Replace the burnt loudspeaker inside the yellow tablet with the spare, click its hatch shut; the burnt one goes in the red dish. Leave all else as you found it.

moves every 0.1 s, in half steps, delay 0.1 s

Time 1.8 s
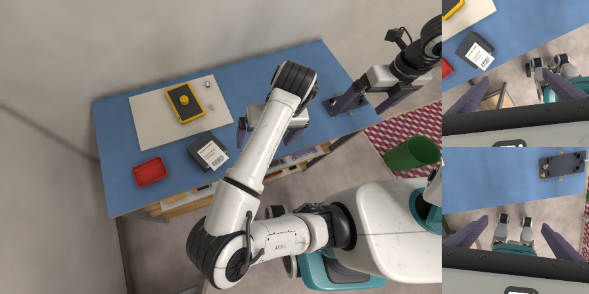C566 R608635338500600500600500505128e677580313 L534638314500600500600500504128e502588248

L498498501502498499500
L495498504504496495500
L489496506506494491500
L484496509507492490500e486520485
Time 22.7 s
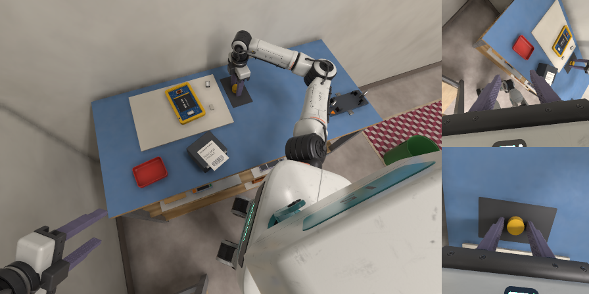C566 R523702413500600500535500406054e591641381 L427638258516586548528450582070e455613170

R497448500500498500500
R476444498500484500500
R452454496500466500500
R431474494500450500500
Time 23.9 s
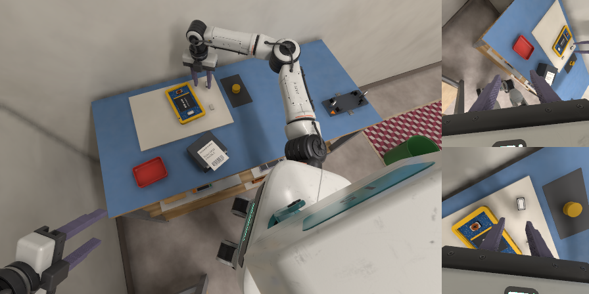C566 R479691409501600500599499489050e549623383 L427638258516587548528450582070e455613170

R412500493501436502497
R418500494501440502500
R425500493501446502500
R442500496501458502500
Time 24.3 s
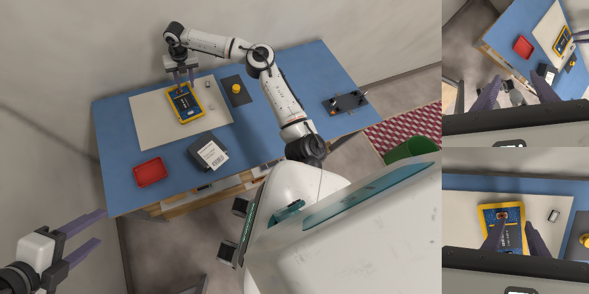C566 R461691407500600500594500534047e529624376 L427638258516587548528450582070e455613170

R463500497501472502500
R483500500
R494500499500496500500
hold
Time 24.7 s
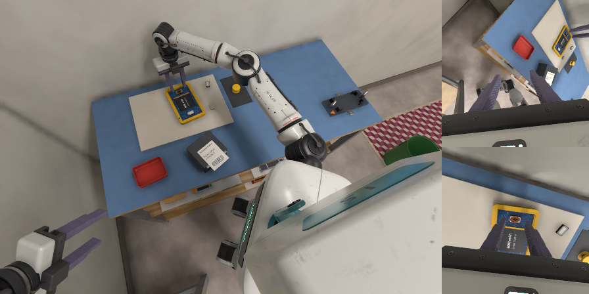C566 R456691407500600500589500546047e523625372 L428638258516587548528450582070e455613170

hold
R500520503
R500538503
R498540501
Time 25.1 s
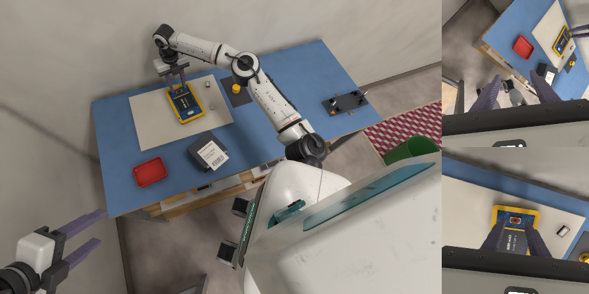C566 R456695407500600500589500546047e523627373 L427638258516586548528450582070e455613170

R497528500
R500514500
hold
hold
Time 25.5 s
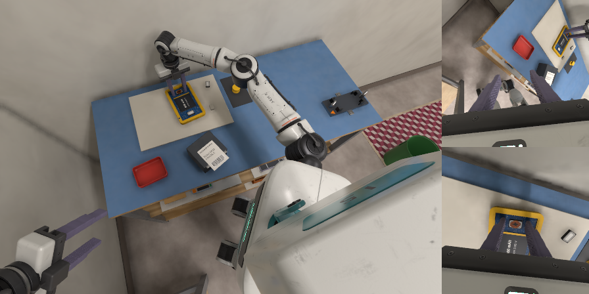C566 R456699407500600500589500546047e523629373 L427638258516586548528450582070e455613170

R500500500
R500500500500500500460
R500500500500500500460
R500500500500500500460
R500500500500500500462
hold
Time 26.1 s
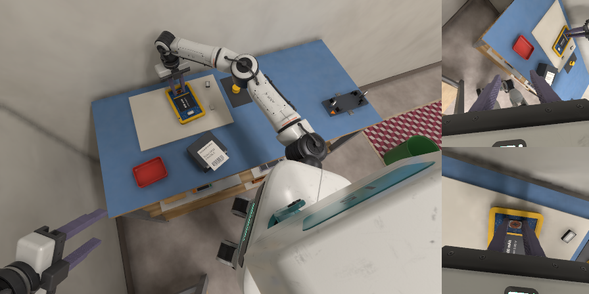C566 R456699407500600500589500546031e523629373 L427638258516586548528450582070e455613170

hold
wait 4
R499474498
R497450492
R493442468
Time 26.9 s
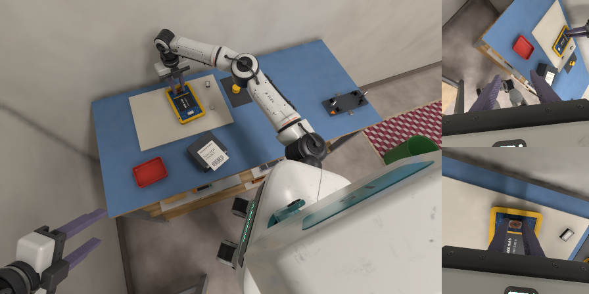C566 R455693406500600500589500546031e523626373 L427638258516587548528450582070e455613170

R486450438
R482468419
R479490406500500500500
R479500401e499482496
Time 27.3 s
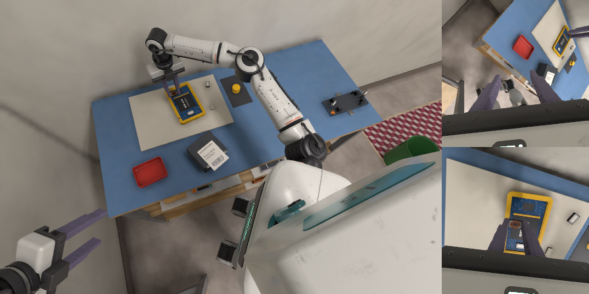C566 R452686389500600501589500546031e525621373 L427638258516586548528450582070e455613170

R479502401e489480488
R477500400e482488486
R477502400e478492484
R477502402
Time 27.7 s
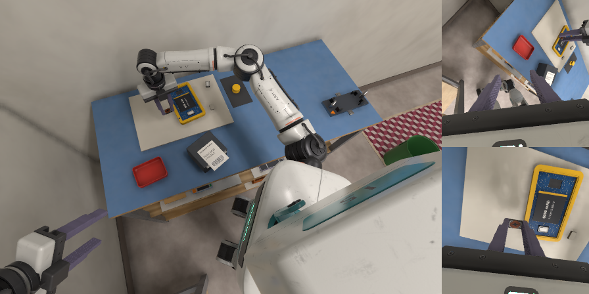C566 R447687367500600501589500546031e522617370 L427638258516587548528450582070e455612170

R477500402
R477500402
R477500402
R479500401
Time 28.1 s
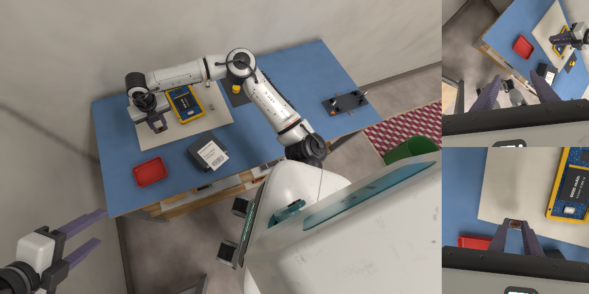C566 R442687346500600501589500546031e515616364 L427638258516587548528450582070e455612170

R479502401e463488457
R479502401
R478500404
R477500410
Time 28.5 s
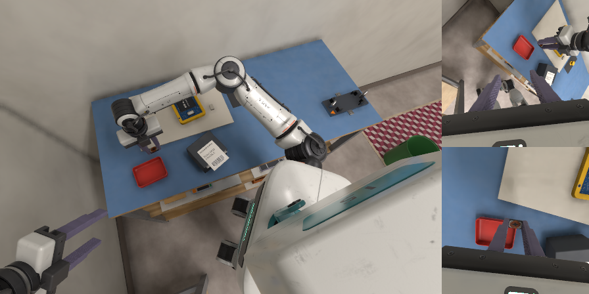C566 R437687324500600501589500546031e506614353 L427638258516587548528450582070e455613170

R480500420
R486500438
R490500460
R496500481
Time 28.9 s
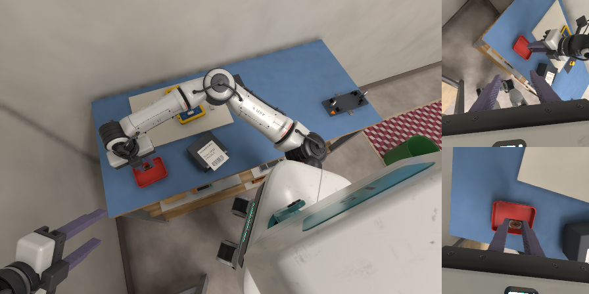C566 R434687310500600501589500546031e500615345 L427638258516587548528450582070e455613170

hold
R500500500
hold
R500504500
R500524503
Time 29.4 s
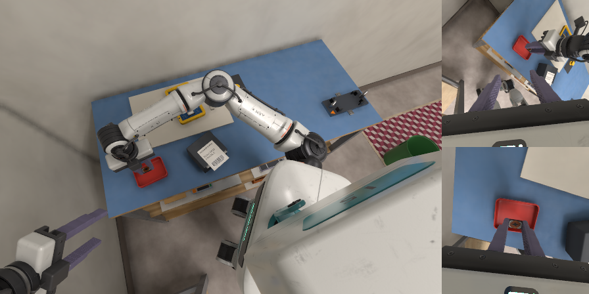C566 R434687309500600500589500546031e500615344 L427638258516587548528450582070e455613170

R498546504
R498554504
R500548503
R501536502
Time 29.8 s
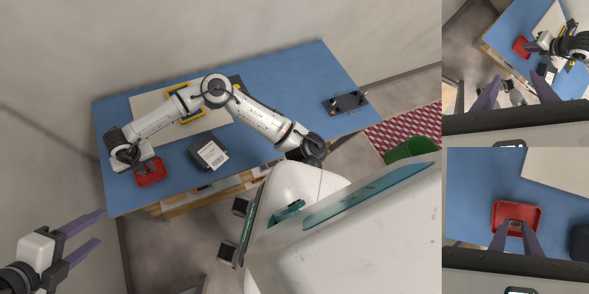C566 R434696310500600500589500546031e499620345 L427638258516587548528450582070e455613170

R500526500500500500515
R500514500
hold
hold
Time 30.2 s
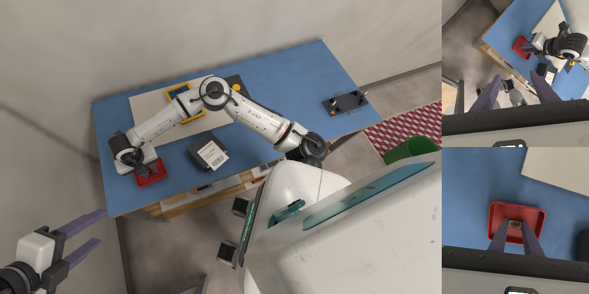C566 R434701310500600500589500546031e499622346 L427638258516586548528450582070e455613170

hold
hold
hold
hold
R498474501
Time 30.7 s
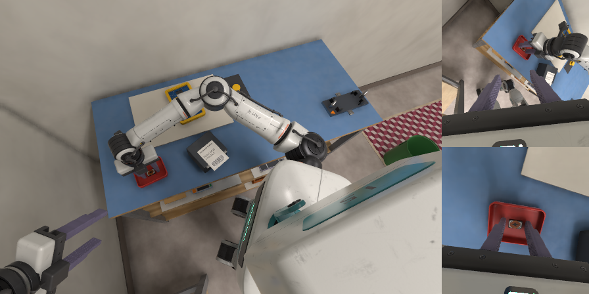C566 R434701310500600500589500546046e499622346 L427638258516586548528450582070e455613170

R501446504500502500500e509468498
R510432520500512500500
R523436540500522500500
R535462567500534500500
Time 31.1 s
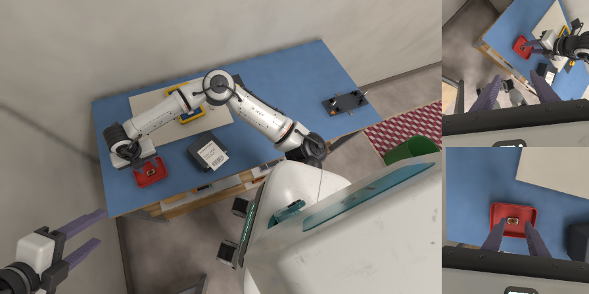C566 R436688314499600500593500538046e503614349 L427638258516586548528450582070e455613170

R543490585499544498500
R547504593499548498500
R547506593500548500500e559490556
R547506590500548500500e561494552
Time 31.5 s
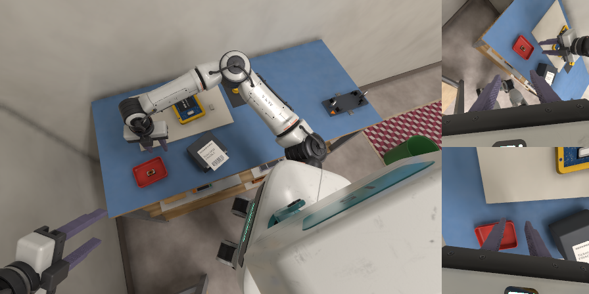C566 R446687334499600500600501503046e516612362 L427638258516586548528450582070e455613170

R547504590500548497500e557502547
R547504593500548497500e558504541
R548504591500548500500e559504539
R548504591500548500500e559506536
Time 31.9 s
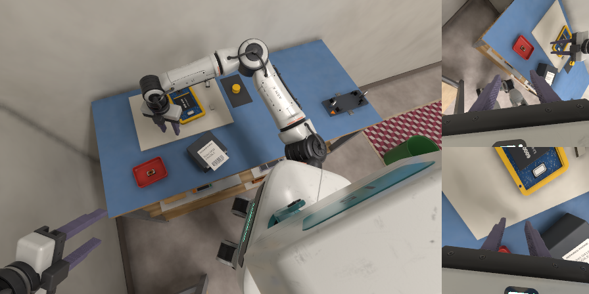C566 R456688354499600500594500467046e529613372 L427638258516586548528450582070e455613170

R547504593502548499500
R547506593502548499500
R547504593502548499500
R547504593500548500500
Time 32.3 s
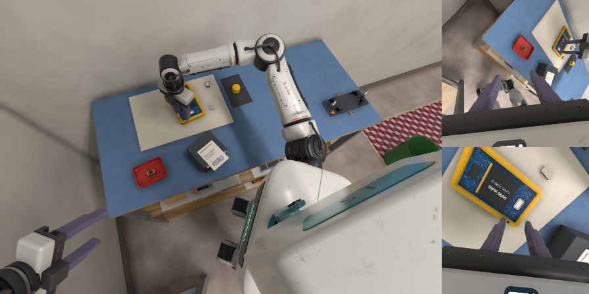C566 R467689375500600500575500434046e542615379 L427638258516586548528450582070e455613170

R547504590500548500500
R548506591500548497500
R547504593502548499500
R545504591502548499500
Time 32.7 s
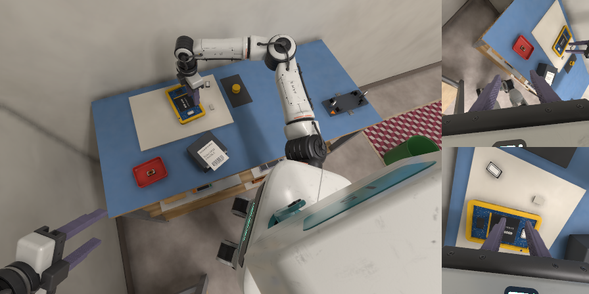C566 R477690395500600500546500411046e551619382 L427638258516586548528450582070e455613170

R545504591500548500500
R543506585500544500500
R539504576502540499500
R530502557502530499500
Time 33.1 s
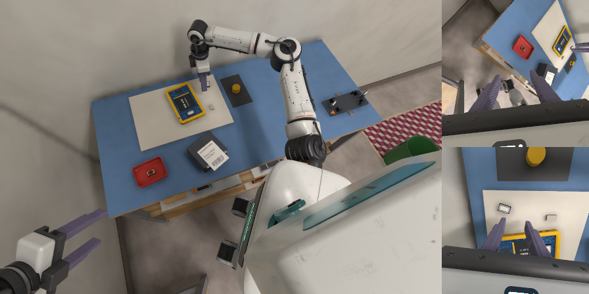C566 R486691414500600499514499401046e555622384 L428638258516586548528450582070e455613170

R520502540502520499500
R510502520
R501500504503502500500
hold
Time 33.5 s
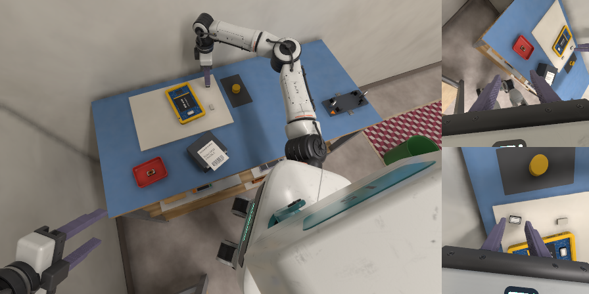C566 R489692419500600500504500400046e555623384 L427638258516586548528450582070e455613170

R500500500500500500500
R500500500
hold
hold
hold
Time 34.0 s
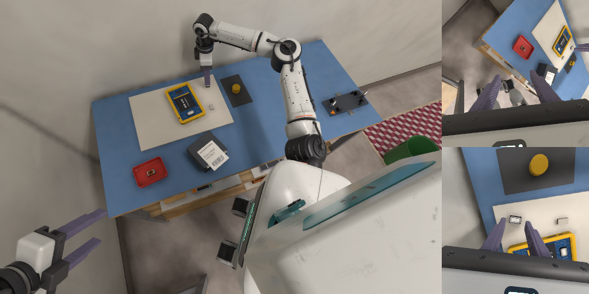C566 R489691419500600500504500400046e555623384 L427638258516586548528450582070e455613170

R500514500
R500530500
R500532500
R500528500e502518503
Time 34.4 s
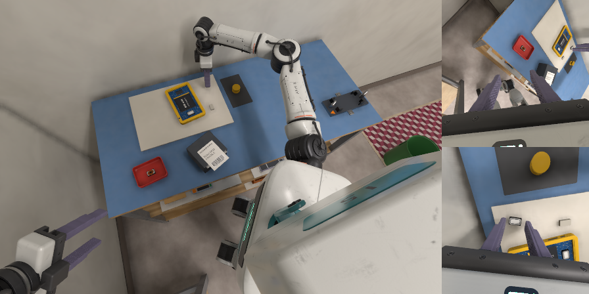C566 R489696419500600500504500400046e555624384 L427638258516587548528450582070e455613170

R500522500
R501518502
R500508500
hold
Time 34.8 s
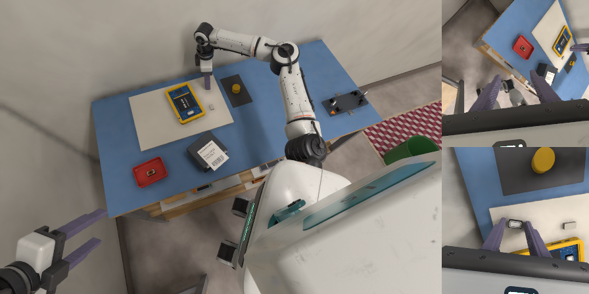C566 R489700419500600500504500400046e555627385 L427638258516587548528450582070e455613170

hold
R500500500500500500460
R500500500500500500460
R500500500500500500460
R500500500500500500465
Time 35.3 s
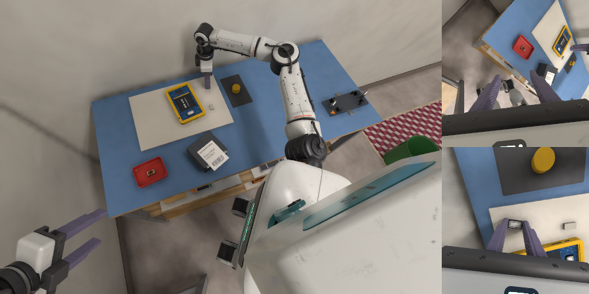C566 R489700419500600500504500400031e555627385 L427638258516586548528450582070e455613170

hold
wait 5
R497472500
R494448499500498500500
R485446494500480500500
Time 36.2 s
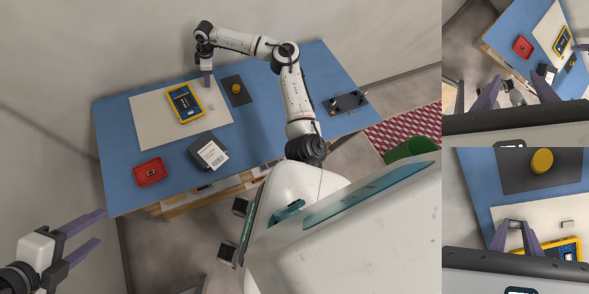C566 R489694419500600500505500400031e555625384 L427638258516587548528450582070e455613170

R474460489500458500500
R469476488500444500500
R469488488500438500500
R466492488500436500500
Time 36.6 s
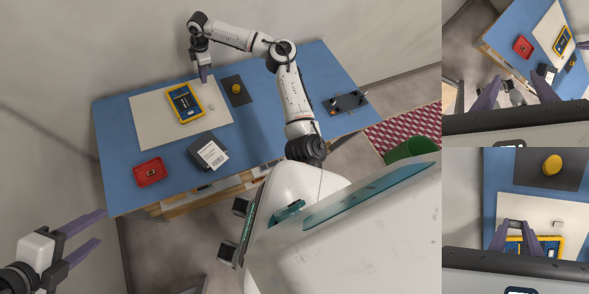C566 R482688417500600500543500410031e550623383 L427638258516587548528450582070e455613170

R462494486500436500500
R462496486502436499500
R463496487502434499500
R463496487500434500500
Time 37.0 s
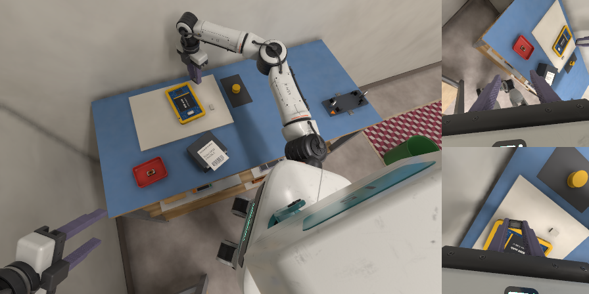C566 R474687414501600500581500441031e541623381 L427638258516587548528450582070e455613170

R462496486501436502500
R462496486501436502500e468496487
R463494487500434500500e461494481
R462494486500434500500
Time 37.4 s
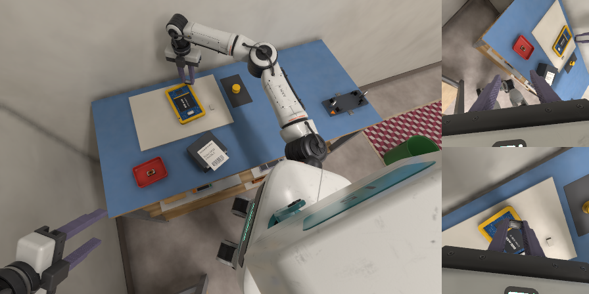C566 R466686410500600500599500487031e533622377 L427638258516587548528450582070e455613170

R464496485500436500500
R466496488500440500500
R467498490500444500500
R476498491501458502500
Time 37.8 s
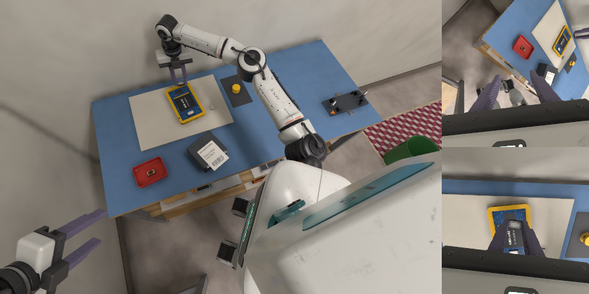C566 R458685408500600500594500533031e525623373 L427638258516587548528450582070e455613170

R485498494503472500500
R493498498500486500500
R497500500
R498500501500500500500
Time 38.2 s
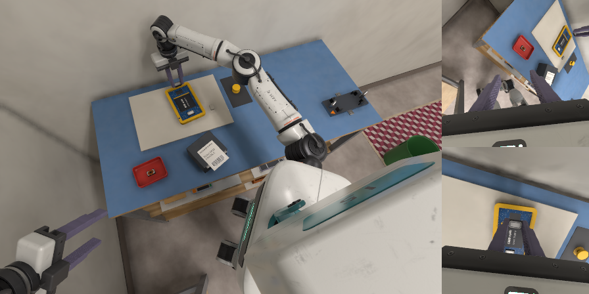C566 R456685407500600500589500545031e522623372 L427638258516587548528450582070e455613170

hold
R500504500
R500526500
R500548500500498500500
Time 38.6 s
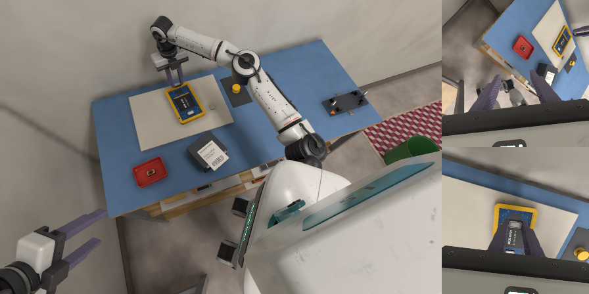C566 R456687407500600500589500545031e523624372 L427638258516586548528450582070e455613170

R498550501
R498542501
R500530500
R500520500
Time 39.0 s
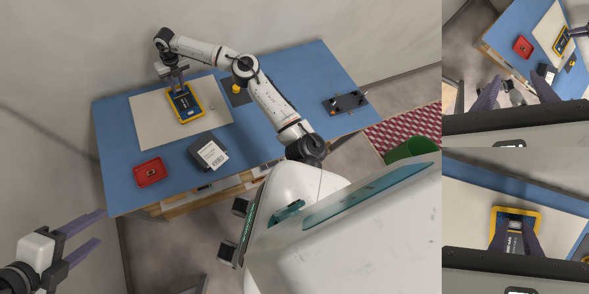C566 R456696407500600500589500546031e523628373 L427638258516586548528450582070e455613170

R500514500
R500514500
hold
hold
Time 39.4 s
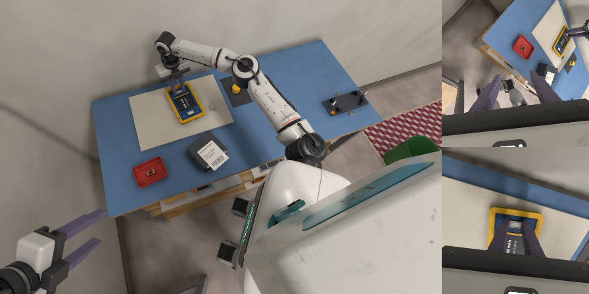C566 R456699407500600500589500546031e523629373 L428638258516586548528450582070e455613170

R500504500500500500513
hold
hold
hold
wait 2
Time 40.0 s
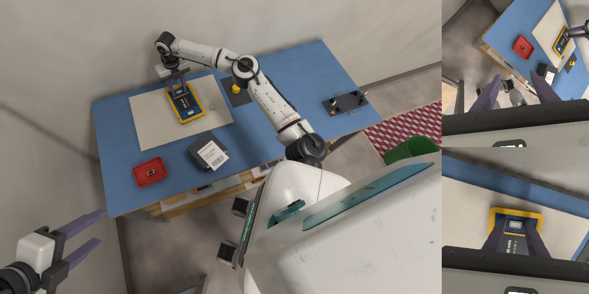C566 R456699407500600500589500546044e523629373 L427638258516586548528450582070e455613170

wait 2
R501498502
R501478502
R508456501
R538454501500502500500
R572468506500504500503
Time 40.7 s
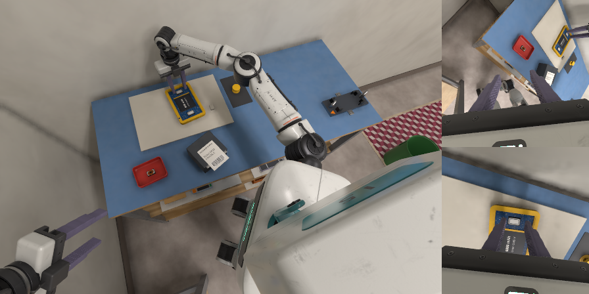C566 R459692407500600501589500546044e528626376 L427638258516586548528450582070e455613170

R592486509499506498500e601482539
R599496509497506500505
R600502507497504500500
R602504509499504498503
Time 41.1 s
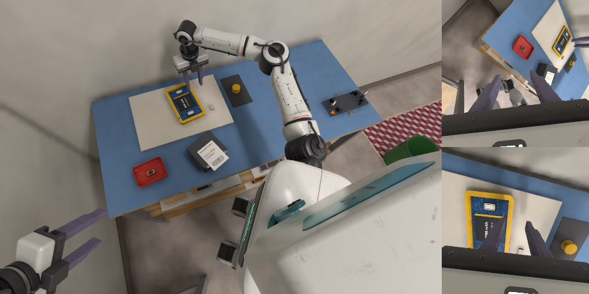C566 R480690409499600500591500542049e552625384 L427638258516586548528450582070e455613170

R600504507499506498500
R600502507499506498503
R600502507499506498500
R599502509499506498500
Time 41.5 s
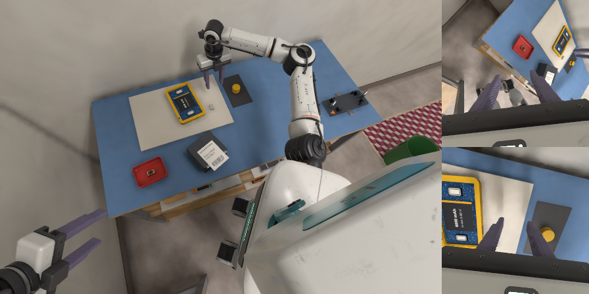C566 R503691411499600500592500538055e573631385 L427638258516586548528450582070e455613170

R593502508499504498500
R582504506499504498503
R561502505
R541500505
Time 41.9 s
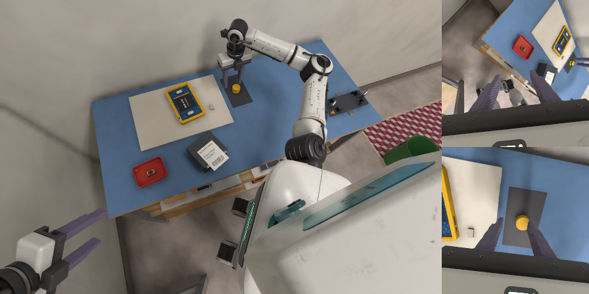C566 R520691412499600500594501535058e588639382 L428638258516586548528450582070e455613170

R521500502
hold
hold
hold
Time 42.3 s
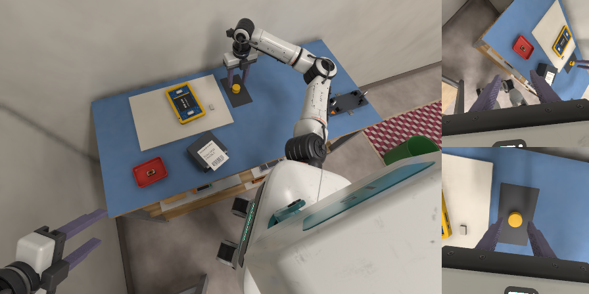C566 R523691413500600500593500535058e590640382 L427638258516586548528450582070e455613170

R500518500500502500497
R500536500500502500496
R500542500
R500538500
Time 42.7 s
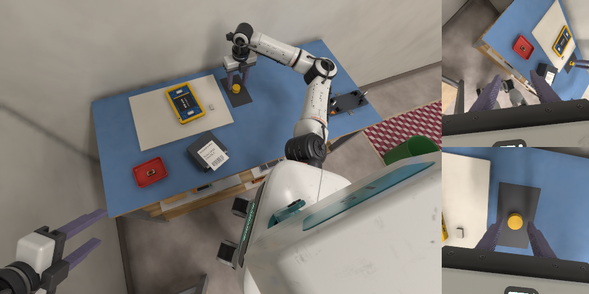C566 R523697413500600500594500535058e591640382 L427638258516587548528450582070e455613170

R500530500
R500522500
R500512500
hold
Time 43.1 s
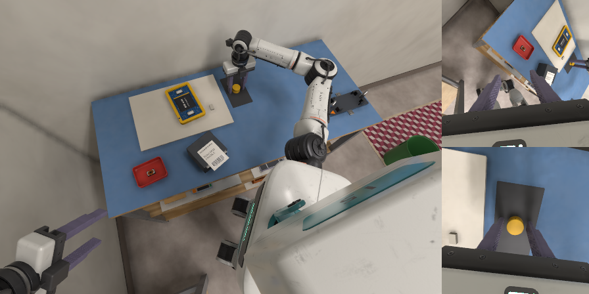C566 R523702413500600500594500535054e591641381 L427638258516587548528450582070e455613170

hold
R500500500500500500460
R500500500500500500460
R500500500500500500460
hold
R500500500500500500460
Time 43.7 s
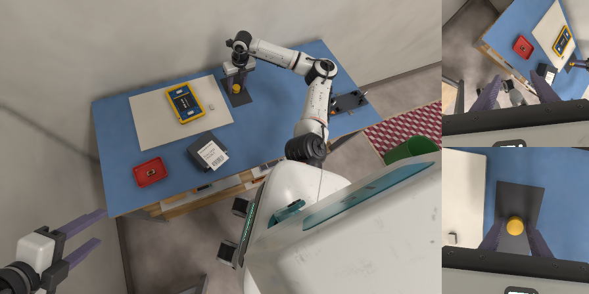C566 R523702413500600500594500535037e591641381 L427638258516586548528450582070e455613170

hold
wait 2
R500476500
R494452499
R474442492500498500500
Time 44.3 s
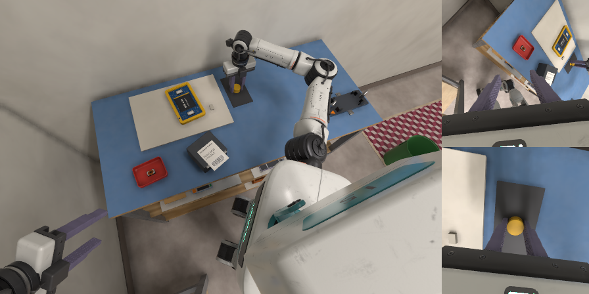C566 R523699413500600500594500535037e591640382 L427638258516587548528450582070e455613170

R450448483500496500500
R428470477502496499500
R413490470500496500500e430460513
R407500469500494500500
